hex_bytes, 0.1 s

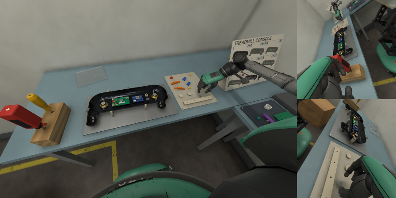R 340 470 432, 0 100 1, -100 0 1, 15, tips 15 25 124, 15 67 125, 7 44 74, -10 40 66, -21 39 60. L -522 292 96, 0 100 -1, -87 0 -49, 16, tips 17 -25 107, 17 -68 108, 6 -43 74, -10 -41 66, -21 -39 59. Base. Head -15 47. Camera 515, 2 79 62, 100 -2 0

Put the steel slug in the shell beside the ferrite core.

7FF7FF8447F27FF7F2DD78008008007FC81580C7F48098098008008007FD80E7FF800800800800800800D72800800800800800800800800800800800800800800800800800800800800
